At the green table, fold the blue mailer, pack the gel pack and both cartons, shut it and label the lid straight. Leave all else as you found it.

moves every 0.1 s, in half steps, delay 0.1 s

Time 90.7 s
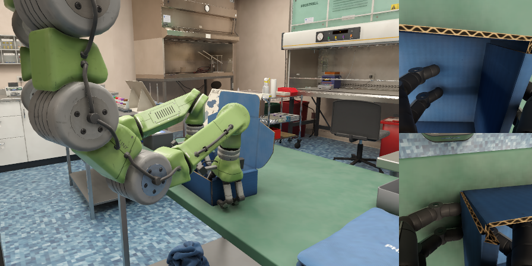C514 R515601452491598517453481586006t519489628i518511627m482512627r482489627e469554386 L495597501498600504446496584068t519541643i518457642m482459642r482541642e428548465

R500506497505500504500t500506497i500487493m500487493r500511494 Lt499494499i500512501
Rm500486492r500512494
R500506497502500501500i500486492m500485492
Rt500507497i500485491m500485491r500513493 Li500513501
Ri500484491m500484491r500514493
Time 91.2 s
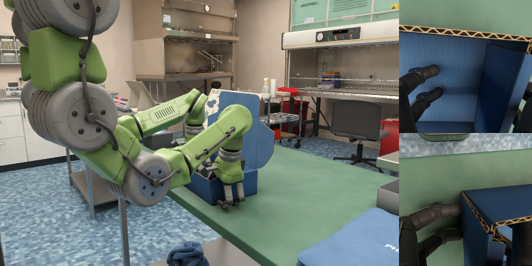C514 R515601452490597520453477585006t519489627i518511627m482512628r482489627e469555385 L495597501498600504446496584068t518541642i518457643m482459643r482541642e428548465

Rt500508496i500484490m500483490r500515492 Li500514501
Ri500483490m500483489
Rt499506497i500486492m500486492r500512494 L490508503505506504500t501494500
Rt499504499i500488494m500488494r500510496 L487494510503512502500i500513500m500499500r500499499
Rt500503499i500490494m500489494r500509496 L482472521500512500500t500499500i500507492m500507492r500493492
Ri500491495m500490495r500508497 L479450532497508498500t500504500i500504487m500513487r500488488
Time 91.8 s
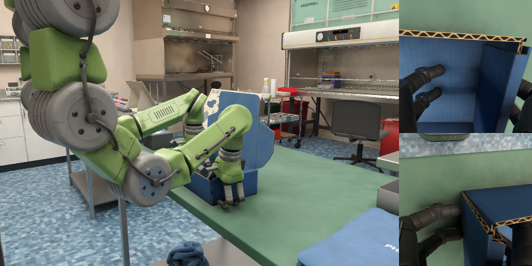C514 R515601452490597520453478585006t518489627i518511627m482512628r482489627e469555385 L493596502498600503449496586054t519537643i518467643m482457643r482541642e428548465

R498506499t500502499m500491495r500507497 L482428527495502496500i500503489m500512489r500489490
Rt500502499i500493497m500492496 L492406514t500497498i500496502m500501502r500499501
Rm500493497r500507498e500502500 L509412492496500499500t500490493i500502500m500504500r500496499e516444509
Rt500502500r500506498e500504500 L527442470492502497500t500497494i500504498m500502498r500493498e516450502
